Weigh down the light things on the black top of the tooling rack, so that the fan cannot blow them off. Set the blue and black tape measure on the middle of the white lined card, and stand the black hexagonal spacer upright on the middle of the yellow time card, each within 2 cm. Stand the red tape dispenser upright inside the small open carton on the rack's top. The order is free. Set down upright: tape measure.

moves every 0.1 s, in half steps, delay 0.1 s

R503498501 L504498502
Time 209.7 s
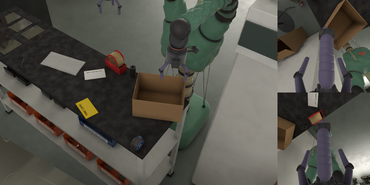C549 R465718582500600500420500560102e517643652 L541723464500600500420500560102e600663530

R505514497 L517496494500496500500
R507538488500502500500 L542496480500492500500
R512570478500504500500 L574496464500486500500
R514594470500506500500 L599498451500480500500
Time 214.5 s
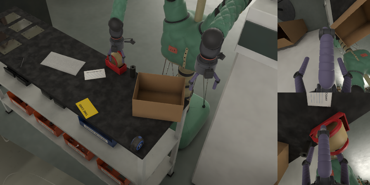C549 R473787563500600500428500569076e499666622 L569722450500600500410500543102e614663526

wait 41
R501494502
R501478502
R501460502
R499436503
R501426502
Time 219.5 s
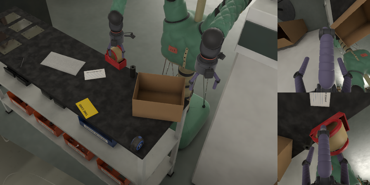C549 R473777563500600500428500569076e502661625 L569722450500600500410500543102e614662526

hold
hold
hold
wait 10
R503462501
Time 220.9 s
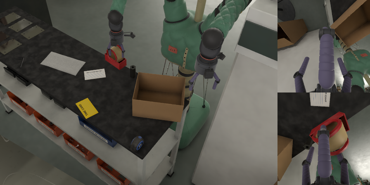C549 R473776563500600500428500569076e502661625 L569722450500600500410500543102e614662526

R505428497
R510390489
R522370479
R536370460
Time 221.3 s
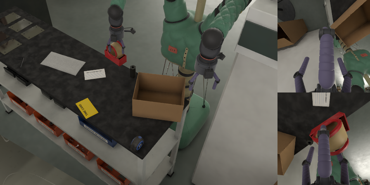C549 R474763561500600500428500569076e506656629 L569722450500600500410500543102e614662526

R552378441
R570406420
R583432404
R594458395
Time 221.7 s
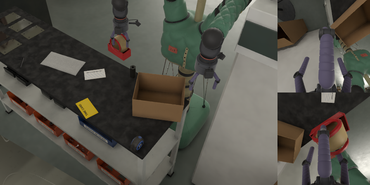C549 R483748550500600500428500569076e511652626 L569722450500600500410500543102e614663526

R598474390
R600484389
R599488387
R599488387
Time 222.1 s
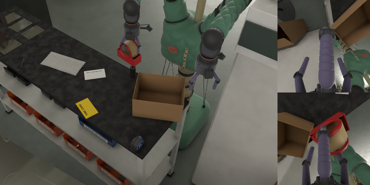C549 R496745534500600501428499569076e515653616 L569722450500600500410500543102e614662526

R599488387
R599490387
R600490389
R600492389498500501500
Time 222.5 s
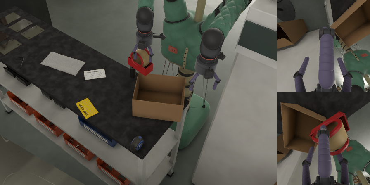C549 R512744516500600501428499569076e521658602 L569722450500600500410500543102e614662526

R598498390
R595516392
R589538401
R571574422
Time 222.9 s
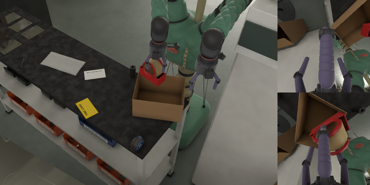C549 R527745498500600501428499569076e530666586 L570722450500600500410500543102e614662526

R549604447
R525626472
R511632491
R501626502
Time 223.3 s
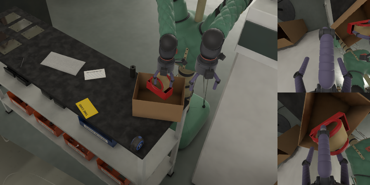C549 R535764488500600500428499569076e535680573 L569722450500600500410500543102e614662526

R499614506
R499596506
R499578506
R499558506
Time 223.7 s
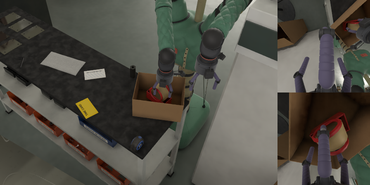C549 R536781488500600500428500569076e534687570 L569722450500600500410500543102e614662526

R498540504
R499524506
hold
hold
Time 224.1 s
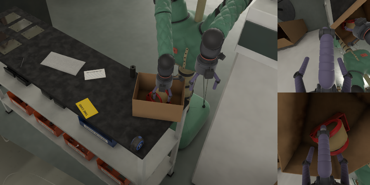C549 R535787488500600500428500569076e534690569 L569722450500600500410500543102e614662526

hold
hold
hold
hold
R499498506
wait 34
R499496503500500500522
hold
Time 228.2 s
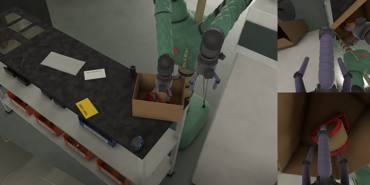C549 R535787489500600500428499569076e534690569 L569722450500600500410500543102e614662526

hold
hold
R500496504
hold
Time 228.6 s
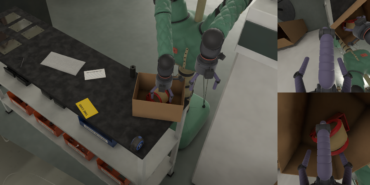C549 R535787489500600501428499569098e534690569 L569722450500600500410500543102e614662526

R500490504
R499464503
R498432504498500501474
R493398512498498504500
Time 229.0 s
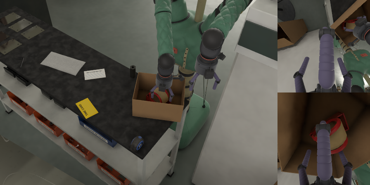C549 R535783489499600500428499569098e534688570 L569722450500600501410500543102e614662526

R487384527495498508500
R470396557493494514500
R454418588490494518500
R443448612490492521500
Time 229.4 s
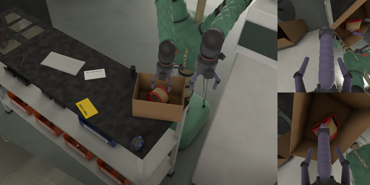C549 R532767495493600497426497567072e533674580 L570722450500600501410500543102e614662526

R437466624489490524500
R433482628488490526500
R433488628489490528500
R434492630489490528500
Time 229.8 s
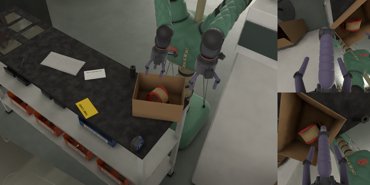C549 R521763514480597489424492564072e529661598 L569722450500600501410500543102e614663526

R434494630489490528500
R434498630489490528500
R434506627489490528500
R437526624489492528500
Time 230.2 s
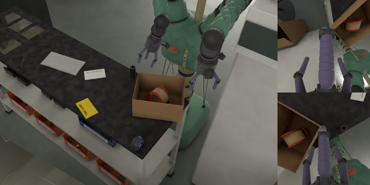C549 R512763532468593482422485561072e527656612 L570722450500600501410500543102e614663526

R443546612491492527500
R456570587492492524500
R469582563494494520500
R483580537495494518500
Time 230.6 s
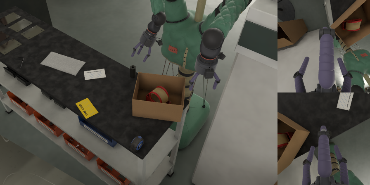C549 R502773549455586475422476558072e525658625 L569722450500600501410500543102e614663526

R491566520497496514500
R496540509
hold
hold
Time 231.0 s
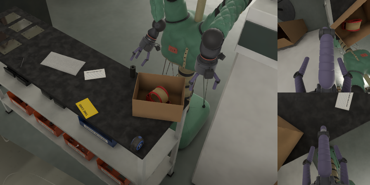C549 R501781551450583474423472557072e524663623 L569722450500600500410500543102e614663526

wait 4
R501498502
hold
hold
R499498503
hold
hold
R491514496
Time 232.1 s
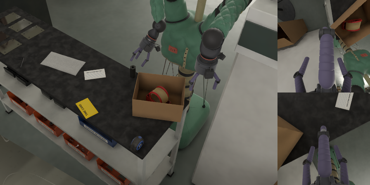C549 R501782551450583474423472557072e524663623 L569722450500600500410500543102e614663526

R480530491
R468548487
R463558483498500501500
R464558485
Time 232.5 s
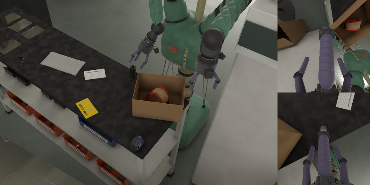C549 R498787549450583474423472557072e522668619 L569722450500600500410500543102e614663526

R467554485
R472542489
R479532492
R488520496
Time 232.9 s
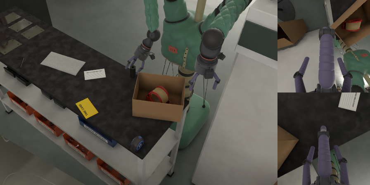C549 R493795547450582474423472557072e519674615 L569722450500600500410500543102e614663526

hold
hold
R499498503500500500460
R499498503500500500460
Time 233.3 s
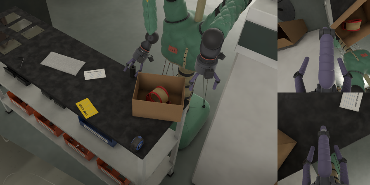C549 R492797546450582473423472557072e518676614 L569722450500600500410500543102e614663526

R499498503500500500460
R499498503500500500460
R499498503500500500460
R499496503500500500460
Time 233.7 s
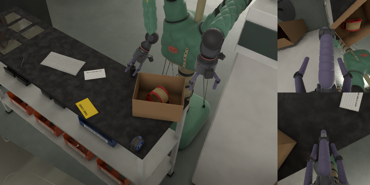C549 R491798546450582473423472557039e518676614 L569722450500600500410500543102e614663526

R499494503
R499478503
R499458503
R500436500e504458517
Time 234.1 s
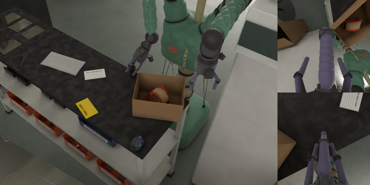C549 R491797546450583474423472557039e519675615 L569722450500600500410500543102e614663526

R501426502e504450521
R502440503e502460515
hold
hold
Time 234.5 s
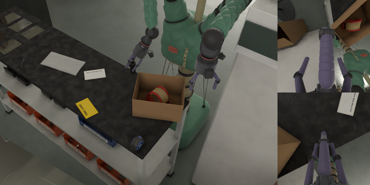C549 R492787546450583473423472557039e519668618 L569722450500600500410500543102e614662526

R499490503
hold
hold
R501494502
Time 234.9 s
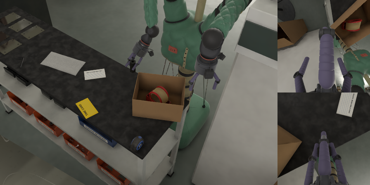C549 R491786546450582474423472557039e519668618 L569722450500600500410500543102e614663526

hold
R488494489500498500500
R467494467500496500500
R441494441499494498500
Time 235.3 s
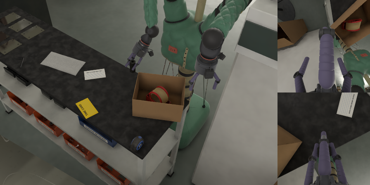C549 R491786545450582473423471557039e519668618 L569722450500600500410500543102e614662526

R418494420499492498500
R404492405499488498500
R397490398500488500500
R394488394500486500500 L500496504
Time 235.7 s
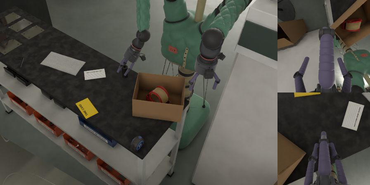C549 R478786532452583471420472553039e514671611 L569722450500600500410500543102e614662526

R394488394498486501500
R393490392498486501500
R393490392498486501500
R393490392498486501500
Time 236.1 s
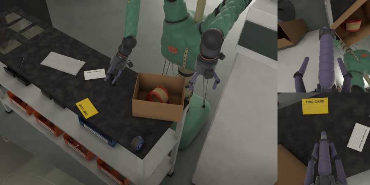C549 R459785513455583468416472546026e504679599 L569722450500600500410500543102e614662526

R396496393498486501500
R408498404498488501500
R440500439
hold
